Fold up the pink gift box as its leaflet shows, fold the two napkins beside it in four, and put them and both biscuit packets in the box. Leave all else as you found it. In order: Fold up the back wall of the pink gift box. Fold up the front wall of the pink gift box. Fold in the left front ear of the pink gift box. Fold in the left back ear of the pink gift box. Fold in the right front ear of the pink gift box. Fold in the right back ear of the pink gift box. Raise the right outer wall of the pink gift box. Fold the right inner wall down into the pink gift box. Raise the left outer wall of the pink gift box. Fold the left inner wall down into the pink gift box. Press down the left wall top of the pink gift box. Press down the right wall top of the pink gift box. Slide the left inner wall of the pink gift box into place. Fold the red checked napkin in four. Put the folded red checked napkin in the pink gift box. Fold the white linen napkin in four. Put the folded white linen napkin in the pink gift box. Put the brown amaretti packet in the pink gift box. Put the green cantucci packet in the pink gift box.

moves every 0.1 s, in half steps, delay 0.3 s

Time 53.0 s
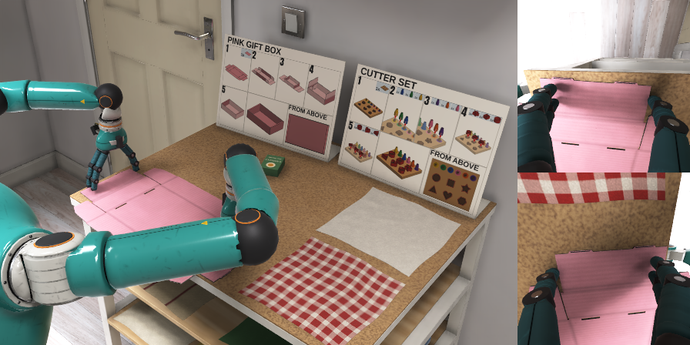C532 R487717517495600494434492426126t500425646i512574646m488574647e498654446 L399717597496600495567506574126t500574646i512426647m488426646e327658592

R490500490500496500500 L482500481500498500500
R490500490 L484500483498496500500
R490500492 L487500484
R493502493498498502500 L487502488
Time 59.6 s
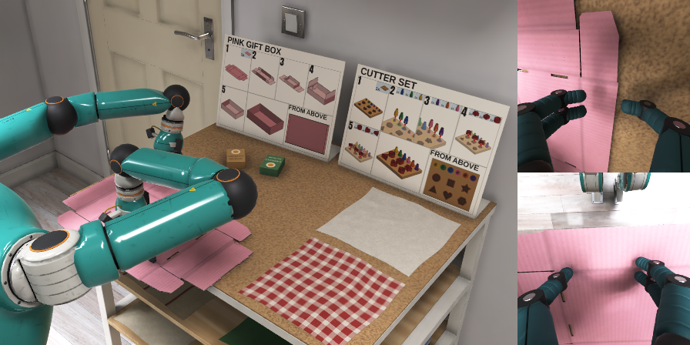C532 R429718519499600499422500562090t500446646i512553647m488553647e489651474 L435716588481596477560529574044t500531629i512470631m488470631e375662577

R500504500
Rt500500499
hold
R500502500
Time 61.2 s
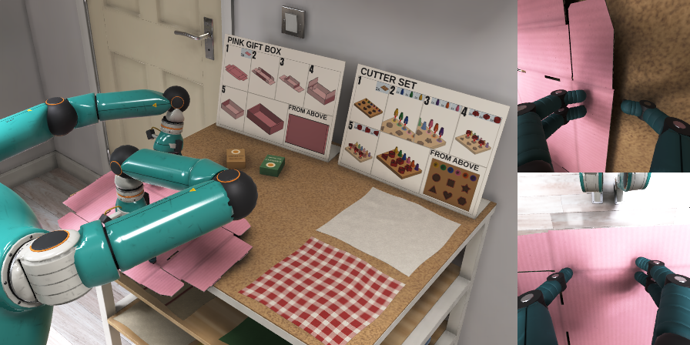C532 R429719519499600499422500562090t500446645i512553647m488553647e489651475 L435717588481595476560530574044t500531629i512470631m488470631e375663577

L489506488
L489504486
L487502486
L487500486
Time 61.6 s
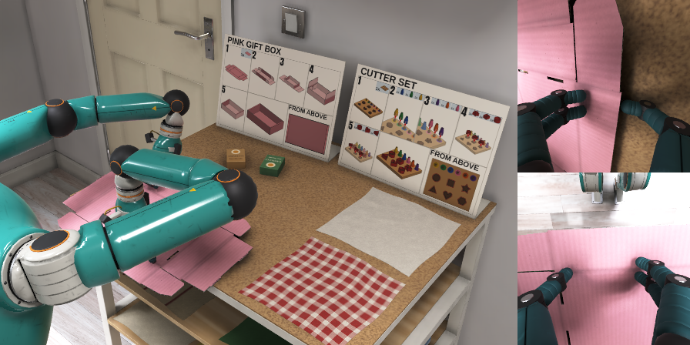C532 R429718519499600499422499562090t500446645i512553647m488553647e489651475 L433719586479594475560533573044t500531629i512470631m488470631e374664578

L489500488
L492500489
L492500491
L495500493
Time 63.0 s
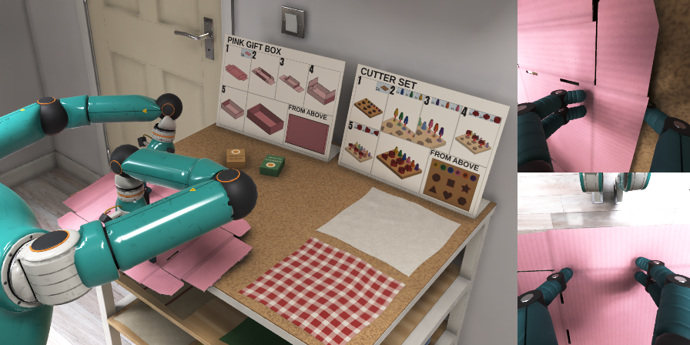C532 R429718519499600499422500562090t500446645i512553647m488554647e489651475 L429719581479594475560533573044t500531629i512470631m488470631e368665582

R520492531500500498500
R526492538502500498500
R529494541
R529498541
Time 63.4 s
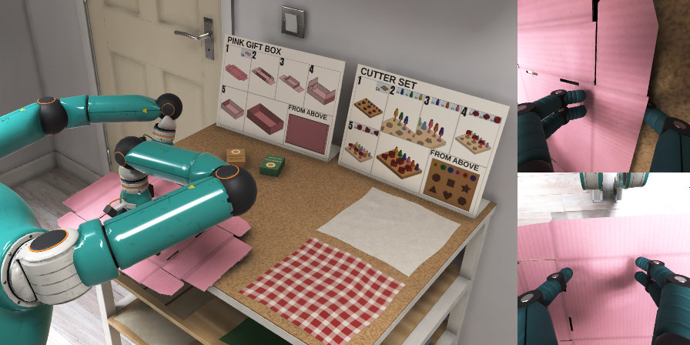C532 R432715522499600499422500563090t500446645i512553647m488553647e489649474 L429719581479594475560533573044t500531629i512470631m488470631e368665582

R526500538
R523504532
R520508527
R516510521
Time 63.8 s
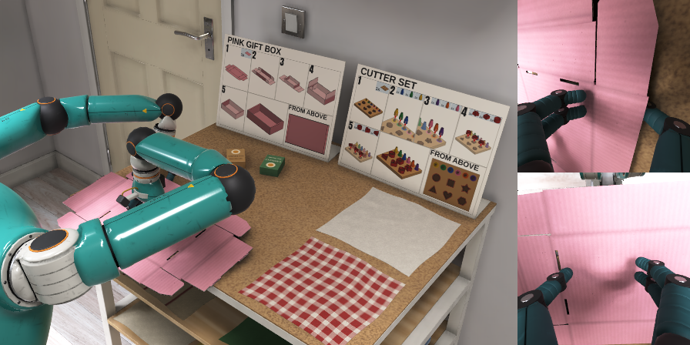C532 R437713531500600499422500563090t500446645i512553647m488553647e488649476 L429719581479594475560533573044t500531629i512470631m488470631e368665582

R511508516
R506504509e498496502
hold
hold
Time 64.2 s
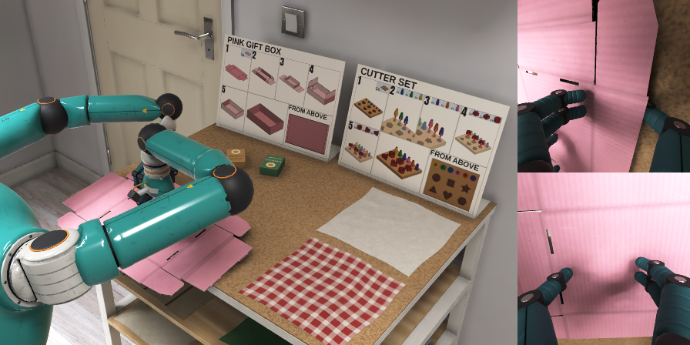C532 R442715537500600499422500563090t500446645i512553647m488553647e487651478 L429719581479594475560533573044t500531629i512470631m488470631e368665582

hold
R500502498
R500510498
R500518500
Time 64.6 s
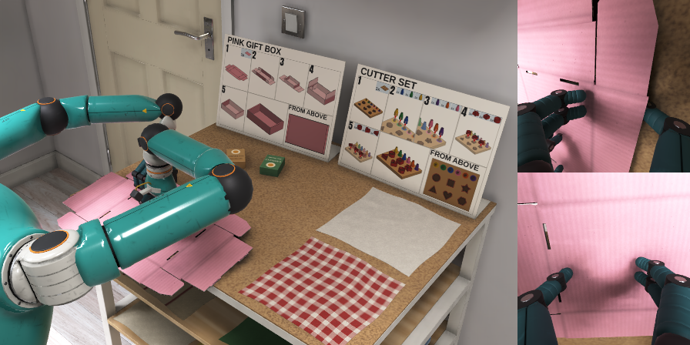C532 R442715538500600500422500563090t500446645i512553647m488553647e487651478 L429719581479594475560533573044t500531629i512470631m488470631e368665582

R500520500
R500522500
hold
Rt500500501m500501501
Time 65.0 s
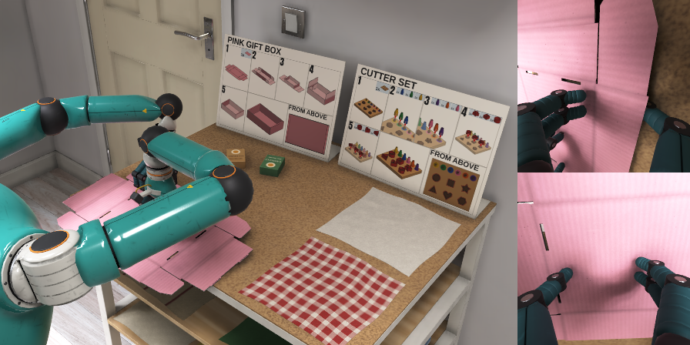C532 R442717538500600501422499563090t500446645i512553647m488552646e487652478 L429719581479594475560533573045t500531630i512470631m488470631e368665582

hold
Rm500502501
R502514498
Lt500498498
Rm500502501
Rm500502501
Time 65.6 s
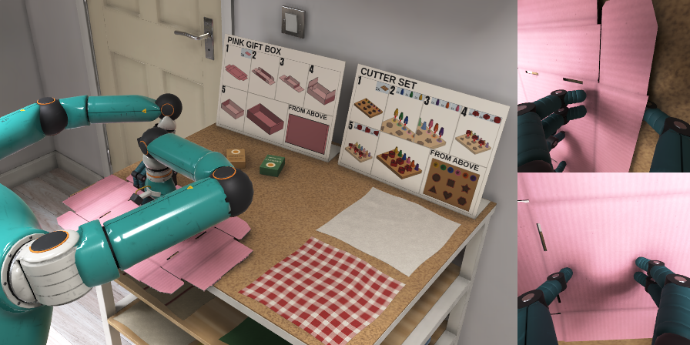C532 R442717538500600501422499563090t500446646i512553647m488552646e487652478 L429719581479594475560533573045t500532630i512470631m488470631e368665582

Lt500498498
R502512500
Rm500503501 Lt500497498
Rt500499500
hold
R500514500m500503500
hold
Rt500498500
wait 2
Rm500504500
hold
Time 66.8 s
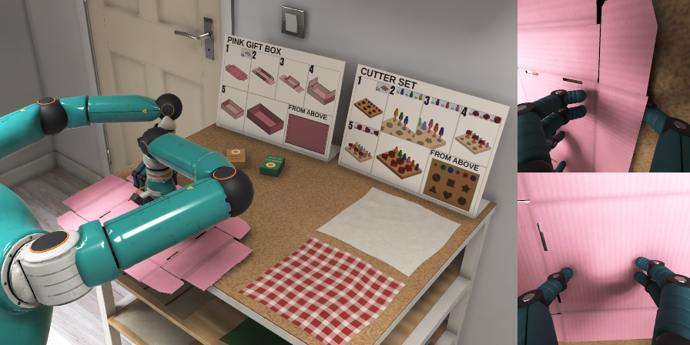C532 R442717538500600501422499563090t500446646i512553647m488552646e487652478 L429719581479594475560533573045t500532630i512470631m488470631e368665582

Lt500497498
hold
Rm500505501
hold
Lt500497499
R502518498
R500522498m500505500
R500524500
hold
R502524498t500499500m500506500
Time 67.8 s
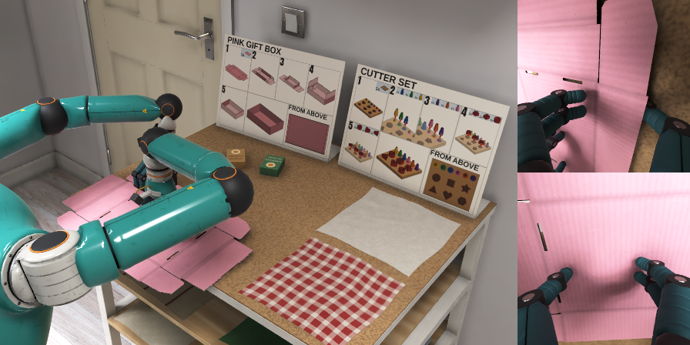C532 R442717538499600502422499563090t500446646i512553647m488552647e487652478 L429719581479594475560533573045t500532630i512470631m488470631e368665582

R502524498
hold
R502526498m500506500 Lt500496498
Rm500507500
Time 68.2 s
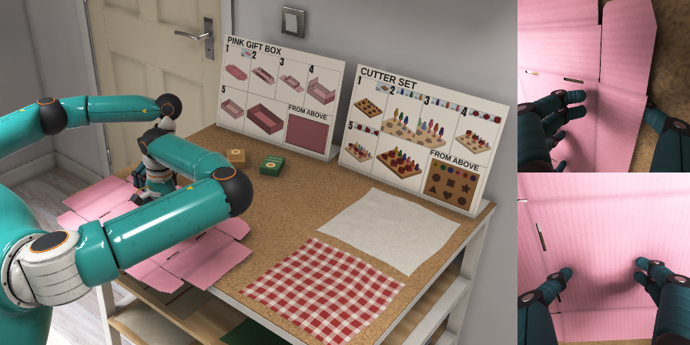C532 R442717539500600502422499563090t500445645i512553647m488552647e487652478 L429719581479595475560533573045t500532630i512470631m488470631e368665582

hold
hold
R502526498t500499500i500499500 Lt500495498
R502530498m500507500
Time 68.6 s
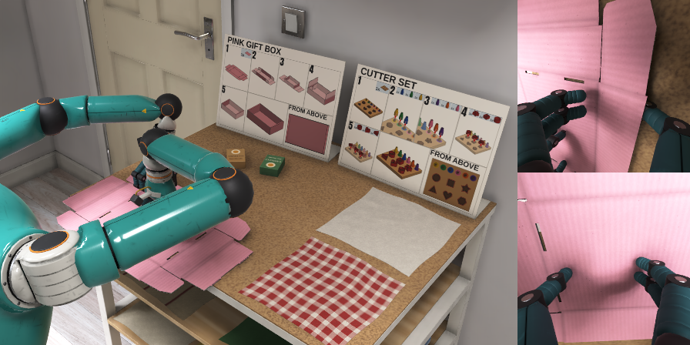C532 R442718538500600502422499563091t500445645i512553647m488552646e487653478 L429719581479595475560533573045t500532631i512470631m488470631e368665582

R502532498
Rt500500501 Lt500495498
R502532498
R502534498m500508500
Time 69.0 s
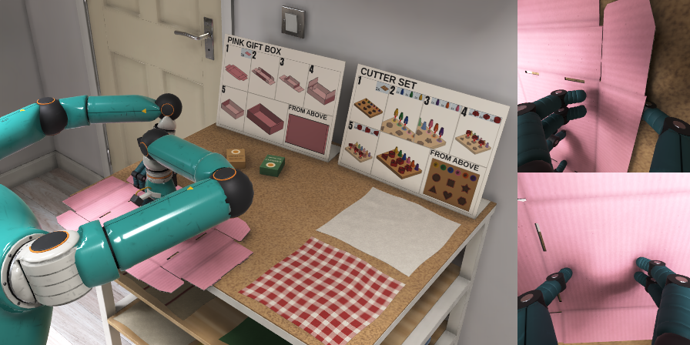C532 R442718539500600502422499563091t500445645i512554646m488552646e487653478 L429719581479595475560533573045t500532631i512470631m488470631e368665582

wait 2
L500498502
L502496502500500500500
L502492502t500494497
Rt500501501 L502488502502500498500
Ri500498501m500509500 L502484502503500495500
L500482502505500495500
L500482500505500497500
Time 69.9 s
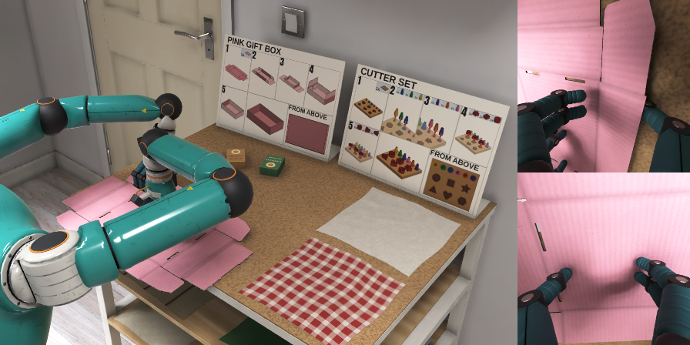C532 R442718539500600501422499563091t500445645i512553646m488552646e487653478 L429719581479594475560533573045t500532631i512470631m488470631e368665582

L500482498505500497500
L497484496505500495500
Rm500509500 L497486496505500495500
L497488496t500495496
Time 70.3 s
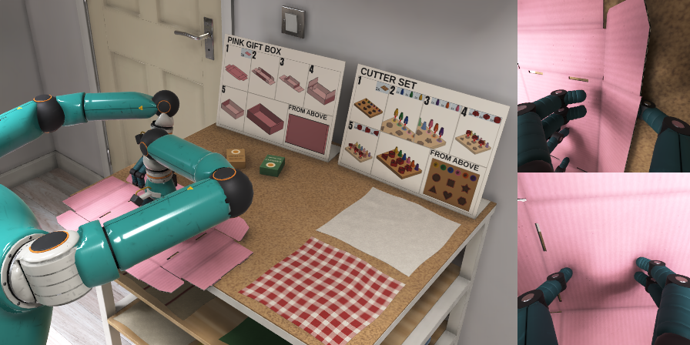C532 R442718539500600501422499563091t500446645i512554646m488553647e487653478 L429717581481596477560530574044t500531632i512470631m488470631e366664583

L497490496504500497500
Rt500501501 L497492496504500497500t500495496
L498494498
L500496500
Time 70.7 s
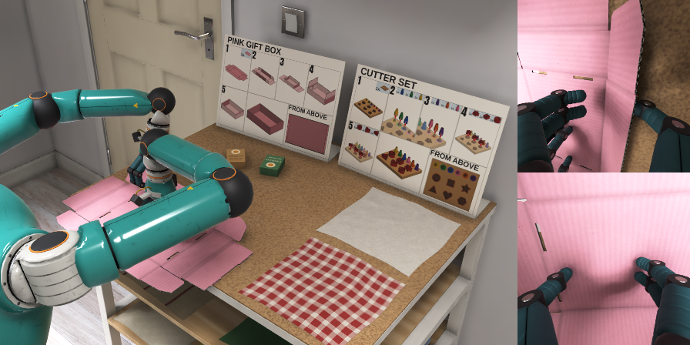C532 R442718539500600501422499563091t500445645i512554646m488553647e487653478 L428714580484597480561526575045t500531631i512470631m488470631e363662584

Ri500497501
Rt500501501
Rm500510500
L500498500
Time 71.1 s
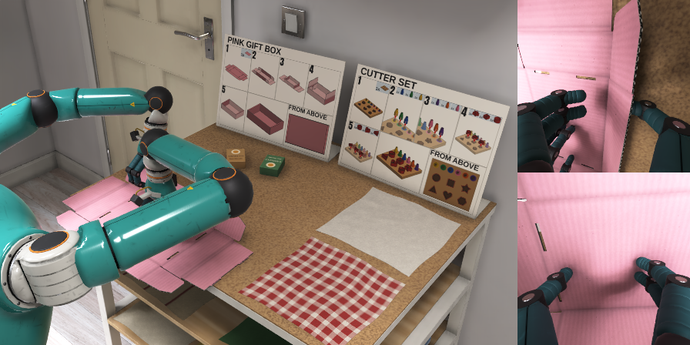C532 R442718538500600501422499563091t500446646i512554647m488553647e487653478 L427713579485597481561524575045t500532631i512470631m488470631e362661585

L500496498
L497494496
Rm500509499 L497492495
L495492493
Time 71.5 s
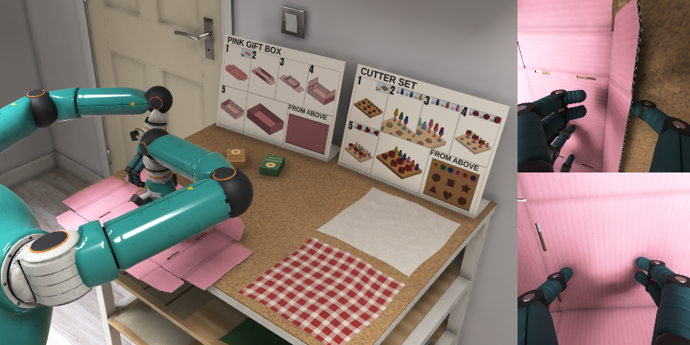C532 R442718539500600501422499563091t500446646i512554647m488554647e487653478 L427713579485597481561524575045t500532630i512470631m488470631e362661585

L492492489
Rt500502500m500503499 L489490488
Rt500506500i500497501m500493501 L489490486
Rt500510500i500494501m500489501 L486492482
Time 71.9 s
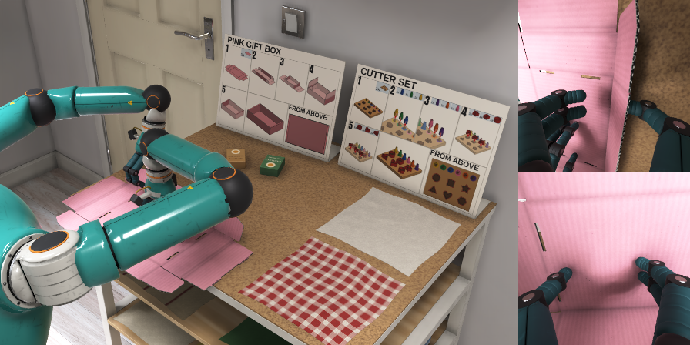C532 R442718539500600501422499563095t500445646i512553646m488560646e487653478 L426711578485597481561524575045t500532630i512470631m488470631e361661585

Rt500513500i500492501m500488501 L484496483500500500500e481488506
Rt500513501 L484500483e481490506
Rt500512501i500492501 L486502482t500494498e485496505
Rt500510501i500493501m500492501 L486506482e487506505
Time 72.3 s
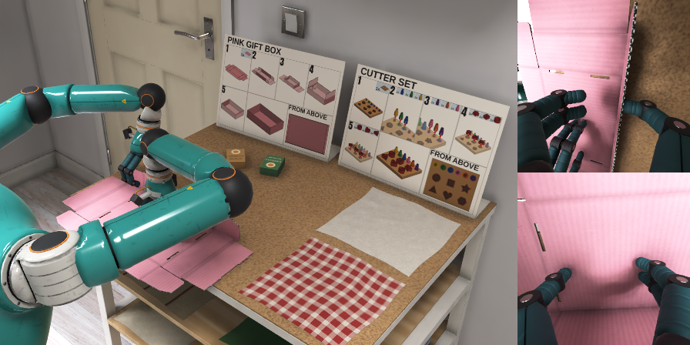C532 R442718539500600501422499563094t500444645i512553646m488558646e487653479 L424709574485597482561524575045t500532630i512470631m488470631e358660586

Rt500509501i500495501m500494501 L489504486
Rt500507501i500496501m500495501 L489508488
Rt500506501i500497501m500496501 L492510489
Rt500505501i500498501 L492508491
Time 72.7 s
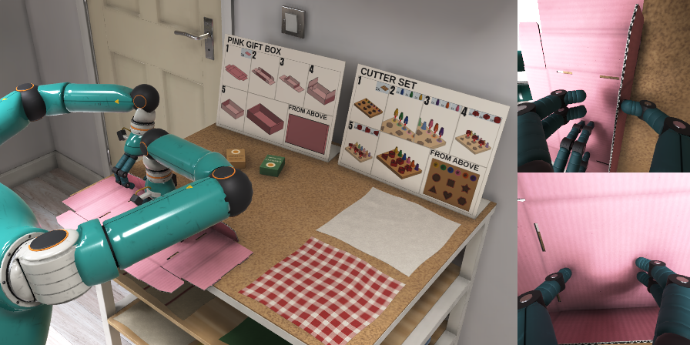C532 R442718539500600501422499563093t500444645i512553646m488556646e487652478 L421708571486597482561523576044t500531629i512470631m488470631e355658587

Rt500504501m500497501 Lt500496499
Ri500499501
Rt500503501m500498501 Lt500497500
hold
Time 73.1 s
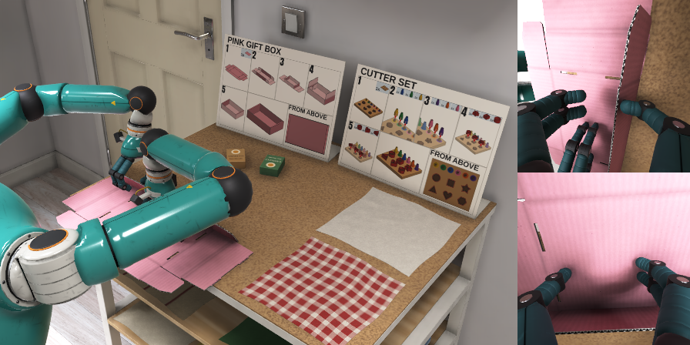C532 R442718539500600501422499563093t500444645i512553646m488556646e487652478 L420709569486597482562523575043t500530629i512470631m488470631e354659588

Lt500498500
Ri500500501 L502506502
L505504505
L508502511t500499500
L511502514
Ri500499501 L514504518
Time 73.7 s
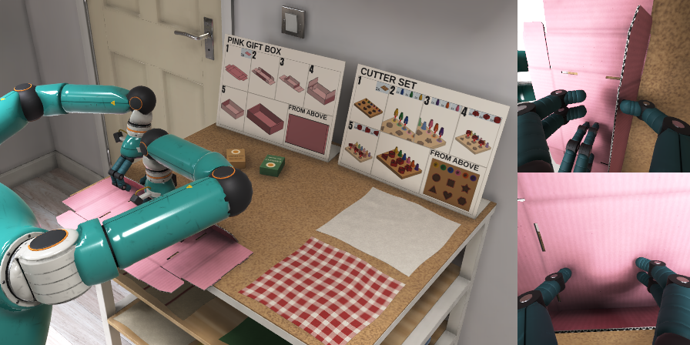C532 R442718539500600501422499563093t500444645i512553646m488556646e487652478 L420709569486597482561523576043t500530629i512470631m488470631e354659588

L514508520t500500501
Rm500497501 L514510520
L514512518t500501501
L511512512
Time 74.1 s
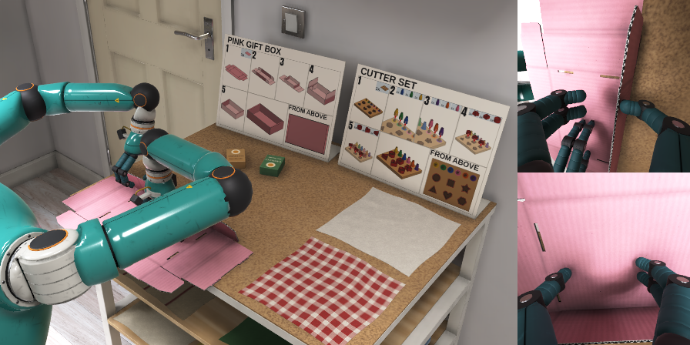C532 R442718539500600501422499563093t500444645i512553646m488556646e487652478 L422708572486597482561523575042t500529629i512470631m488470631e356658587

L508510509
L505508507
hold
hold
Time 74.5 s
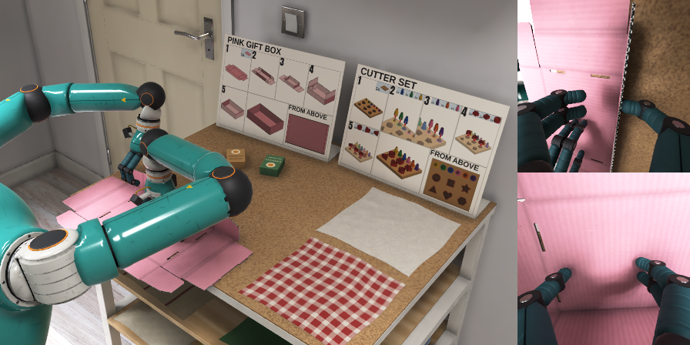C532 R442718539500600501422499563093t500444645i512553646m488556646e487652478 L424709575485597482561524575044t500531630i512470631m488470631e358659586

hold
L498502498t500501500
L495500495
L495500493
L494500491t500499500
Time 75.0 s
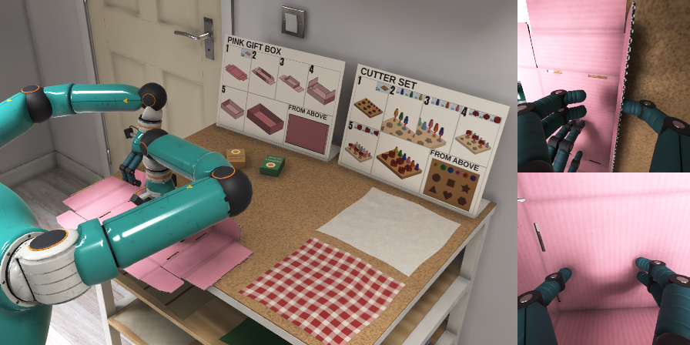C532 R442718539500600501422499563093t500444645i512553646m488556646e487652478 L425709576485597482561524575044t500531630i512470631m488470631e359659586

L491502487t500498500
L489504486t500497500
L487504484
L484504483
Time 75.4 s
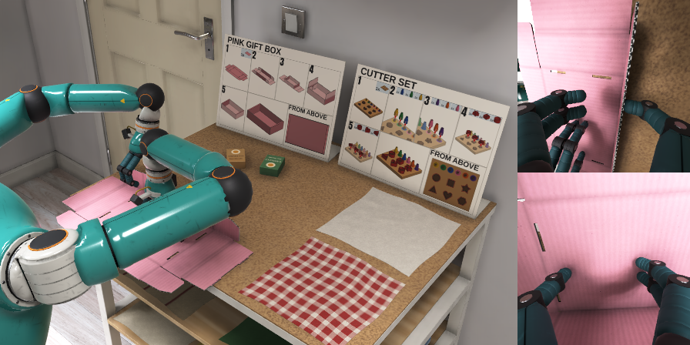C532 R442718539500600501422499563093t500444645i512553646m488556646e487652478 L423709574485597482561523575046t500533630i512470631m488470631e357659587

L484508481t500496499
L484510481t500495499
L486510482t500494498
L489512486
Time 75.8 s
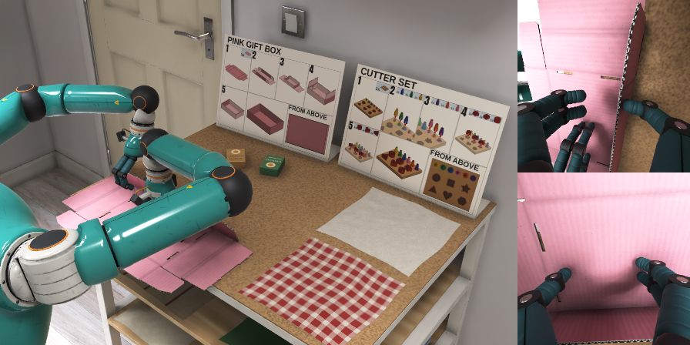C532 R442718539500600501422499563093t500444645i512553646m488556646e487652478 L421709571486597482561523576047t500534631i512470631m488470631e355659588

L491512487t500494499
L492512489t500495499
L492512491
L494512491t500494499
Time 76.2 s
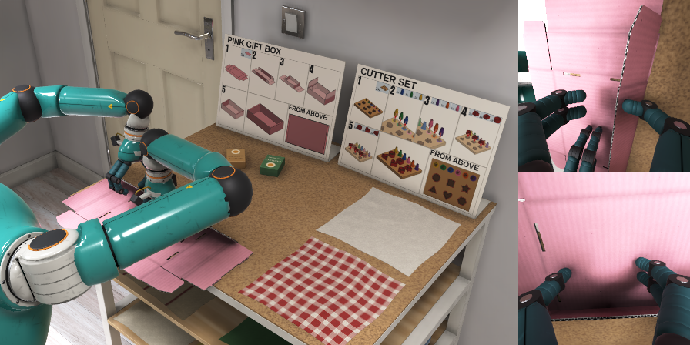C532 R442718539500600501422499563093t500444645i512553646m488556646e487652478 L418711567486597482561523576045t500532630i512470631m488470631e352660588

L494512491
Lt500492500
hold
hold
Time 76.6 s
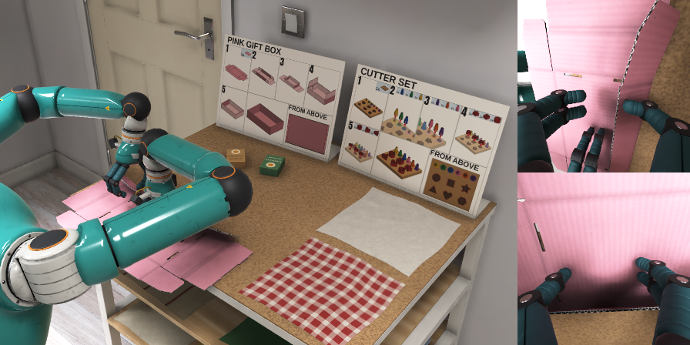C532 R442718539500600501422499563093t500444645i512553646m488556646e487652478 L417712566486598483561522576046t500533630i512470631m488470631e351660589

Lt500491499
Lt500490499
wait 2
R504534497498502498500 L497506496t500489499
L500500500
L505494505
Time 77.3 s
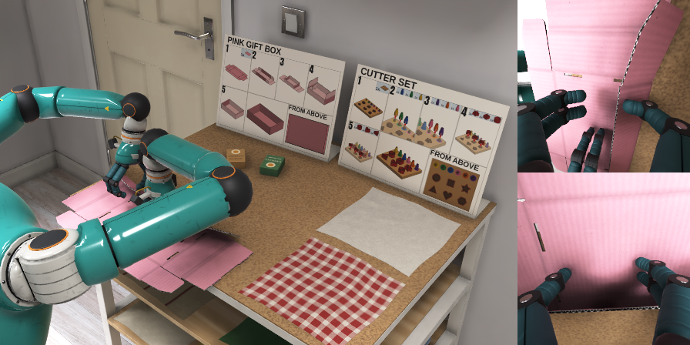C532 R442718539500600501422499563093t500444645i512553646m488556646e487652478 L417712566486598483561522576046t500533630i512470631m488470631e351660589

Rm500498501 L511490512
L518488519t500497500
L524490526
L524496530t500503501
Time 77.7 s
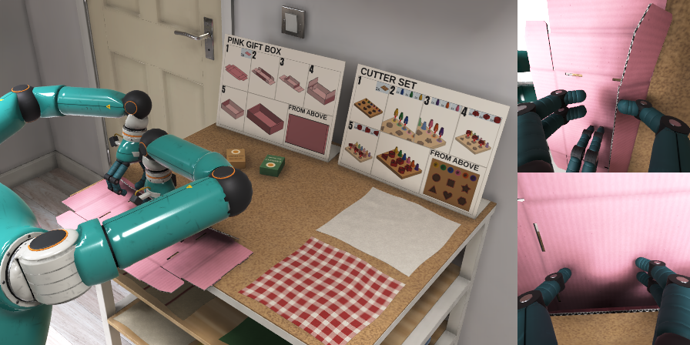C532 R442718539500600501422499563093t500444645i512552646m488556646e487652478 L417710567485597482561523576038t500525629i512470631m488470631e352660589

L527504531t500505502
L524510530t500507502
L519510525t500506501
L516508519t500505501
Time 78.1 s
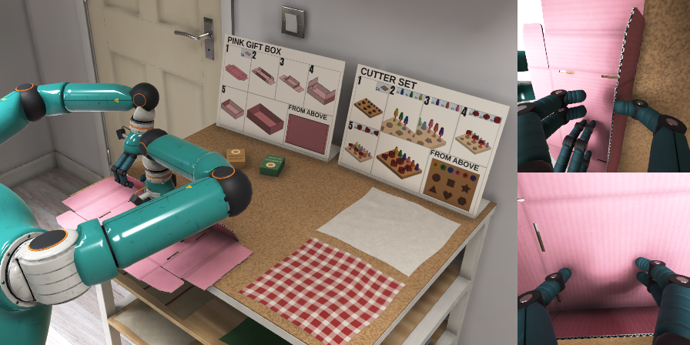C532 R442718539500600501422499563093t500444645i512552646m488556646e487652478 L422708572485597482561524575036t500523628i512470631m488470631e355658587

L513508514t500504501
L508506509
Lt500500499
hold
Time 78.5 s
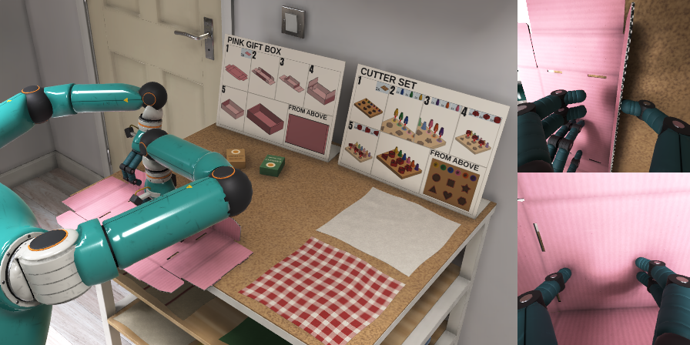C532 R442718539500600501422499563093t500444645i512552646m488556646e487652478 L425709576485597482561524575044t500531630i512470631m488470631e359659586

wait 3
L503504504
L505504505t500499500
hold
hold
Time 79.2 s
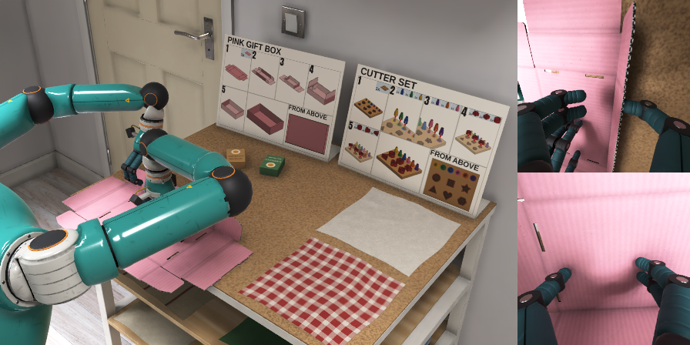C532 R442718539500600501422499563093t500444645i512552646m488556646e487652478 L426710577485597482561524575045t500532630i512470631m488470631e360659586

hold
L503492504
L505480505
L505474507
L503476505502500498500
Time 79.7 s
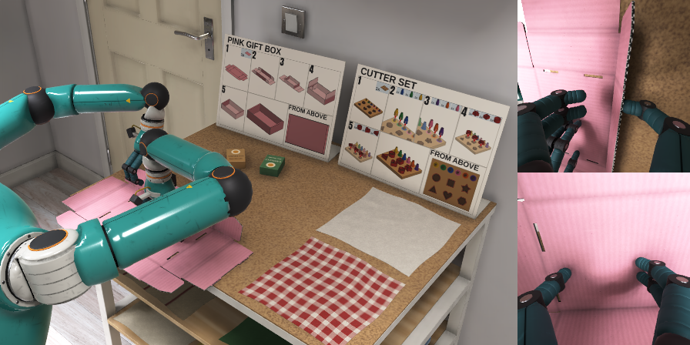C532 R442718539500600501422499563093t500444645i512552646m488556646e487652478 L426710577485597482561524575044t500531630i512470631m488470631e360659585

L500480500507500495500
L497484496512500489500
L494488491514500487500
L490490490514500489500
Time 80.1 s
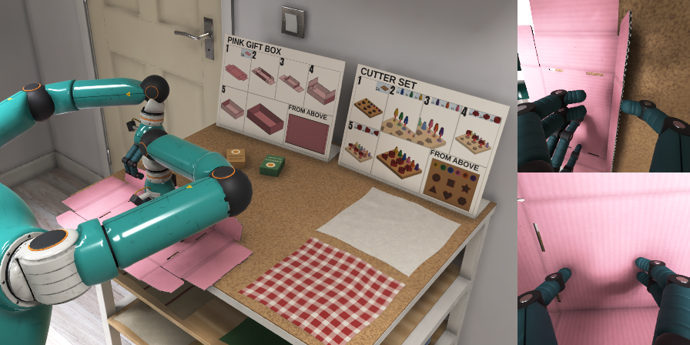C532 R442718539500600501422499563093t500444645i512552646m488556646e487652479 L426704578486597482562523575044t500531630i512470631m488470631e361657585

L489494486513500491500
L489496486511500492500
L489500486509500492500
L490502490505500495500
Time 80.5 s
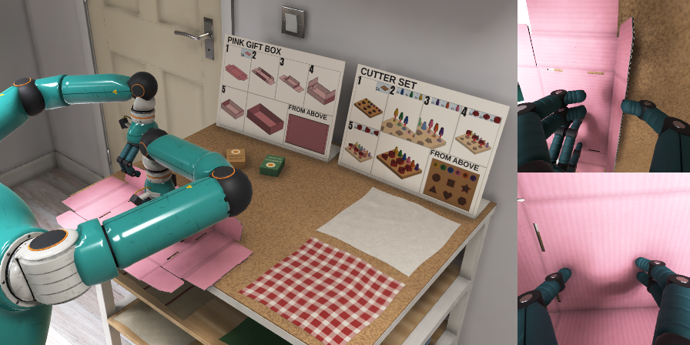C532 R442718539500600501422499563093t500444645i512552646m488556646e487652478 L425701576494600492563510577044t500531630i512470631m488470631e355654587

L495502495502500498500
hold
hold
hold
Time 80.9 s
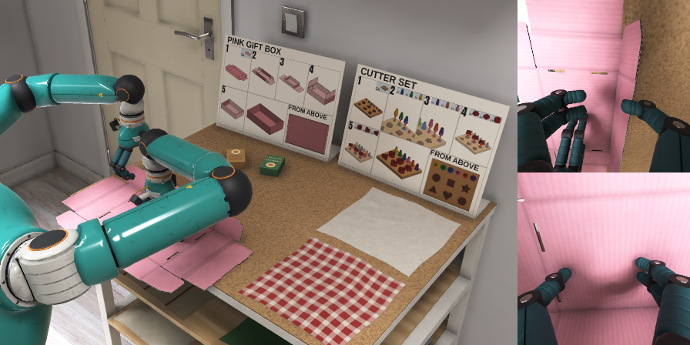C532 R442718539500600501422499563093t500444645i512552646m488556646e487652478 L422700573500600500563500578044t500531630i512470631m488470631e350653589

hold
R508534500 B498500500
R511534506 B495500500
R516534511 B492500500
R519534515 L502502502 B489500500
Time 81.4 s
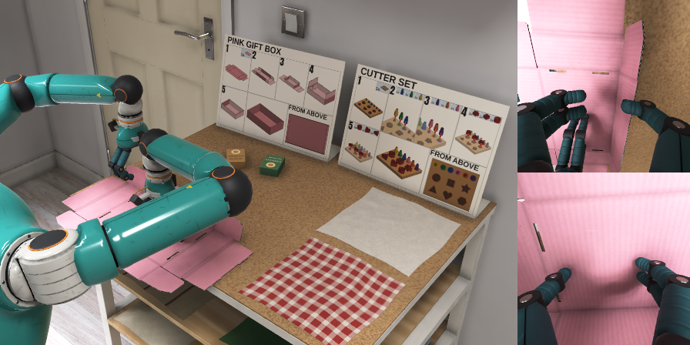C532 R442718539500600501422499563093t500444645i512552646m488556646e487652478 L422700572500600500563500578044t500531630i512470631m488470631e350653589

R522534518 B488500500
R524534520 B487500499
R525534522 B486500499
R527534521 B485500500
